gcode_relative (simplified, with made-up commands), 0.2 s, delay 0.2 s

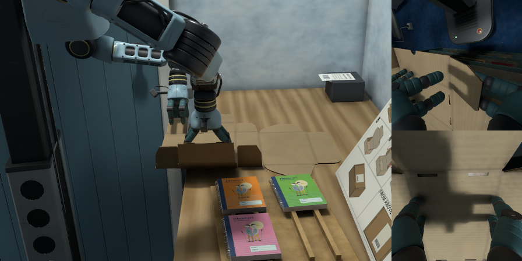R 349 4 14, 0 0 -100, -98 20 0, 112, tips 19 -67 131, 19 66 131, -19 67 131, -19 -67 131. L 286 203 15, -10 -49 -87, 17 85 -50, 37, tips 19 26 111, 19 -26 111, -19 -26 111, -19 27 111. Base. Camera 189 -1175 610, 10 91 -40, 99 -13 -5

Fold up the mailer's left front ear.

T1 M100 (thumb) 0.3 1.0 -0.4
T1 M100 (middle) 0.0 -1.0 0.6
T2 G91 G1 X-5.5 Y-26.9 Z9.6 A-2.2 B0.8 C0.1 S36.5
